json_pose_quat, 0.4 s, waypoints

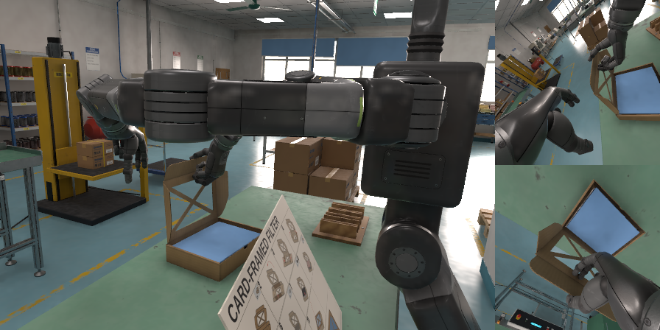R 562 -63 245, 95 -12 -30, -30 3 -95, 37, tips 15 19 125, 24 72 125, 7 71 124, -10 40 66, -21 39 59. L 596 157 281, 4 -12 -99, -40 91 -12, 80, tips 15 1 124, 24 -94 125, 6 -94 125, -10 -40 66, -21 -39 60. Base. Camera 8 803 502, 40 -89 -23, -91 -41 4
{"right": {"position": [0.562, -0.063, 0.245], "rotation": [0.393, -0.534, 0.603, -0.444], "gripper": 0.037, "thumb": [0.015, 0.019, 0.125], "index": [0.024, 0.072, 0.125], "middle": [0.007, 0.071, 0.124], "ring": [-0.010, 0.040, 0.066], "little": [-0.021, 0.039, 0.059]}, "left": {"position": [0.596, 0.157, 0.281], "rotation": [0.006, -0.203, 0.977, -0.061], "gripper": 0.080, "thumb": [0.015, 0.001, 0.124], "index": [0.024, -0.094, 0.125], "middle": [0.006, -0.094, 0.125], "ring": [-0.010, -0.040, 0.066], "little": [-0.021, -0.039, 0.060]}, "base": [0.000, 0.000, 0.000]}

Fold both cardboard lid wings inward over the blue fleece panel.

{"right": {"position": [0.552, -0.062, 0.233], "rotation": [0.475, -0.462, 0.520, -0.538], "gripper": 0.023, "thumb": [0.015, 0.023, 0.124], "middle": [0.007, 0.072, 0.125], "little": [-0.021, 0.040, 0.059]}, "left": {"thumb": [0.015, 0.000, 0.124], "ring": [-0.010, -0.040, 0.065]}, "base": [0.000, -0.001, 0.000]}
